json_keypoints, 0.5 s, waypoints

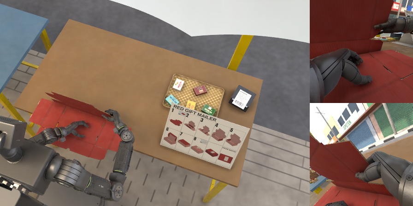R 486 -152 933, -2 97 -24, 98 6 17, 0, tips 13 31 105, 19 42 106, 4 44 105, -11 47 102, -23 44 92. L 388 -58 818, 15 -71 -68, -97 2 -24, 47, tips 17 -11 105, 17 -70 105, 4 -71 105, -9 -72 102, -22 -73 91. Base. Camera -138 -606 2533, 44 12 -89, 34 -94 4
{"right": {"points": [487.7, -268.3, 961.7, 475.8, -152.3, 931.7, 495.5, -151.2, 935.0], "thumb": [13.1, 31.1, 104.6], "index": [18.7, 42.4, 105.6], "middle": [3.6, 43.9, 104.7], "ring": [-10.7, 46.5, 101.6], "little": [-22.6, 44.0, 91.6]}, "left": {"points": [369.6, 27.7, 899.9, 355.7, -57.1, 809.7, 420.5, -58.8, 826.0], "thumb": [17.2, -11.0, 104.6], "index": [17.4, -70.2, 105.0], "middle": [3.6, -70.6, 105.0], "ring": [-8.7, -71.8, 101.7], "little": [-22.1, -73.2, 91.2]}, "base": [0.0, 0.0, 0.000]}

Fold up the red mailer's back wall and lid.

{"right": {"points": [550.8, -273.1, 949.7, 527.7, -155.6, 934.5, 552.5, -154.3, 928.7], "thumb": [13.0, 26.9, 104.0], "index": [18.5, 47.8, 106.3], "middle": [3.6, 49.2, 104.6], "ring": [-10.7, 51.9, 101.6], "little": [-23.4, 48.2, 91.0]}, "left": {"points": [370.5, 27.6, 895.1, 355.6, -56.7, 804.3, 422.1, -58.4, 820.8], "thumb": [12.8, -9.7, 104.0], "index": [17.3, -70.4, 105.0], "middle": [3.3, -69.9, 105.1], "ring": [-10.7, -70.3, 102.2], "little": [-23.0, -72.7, 91.4]}}
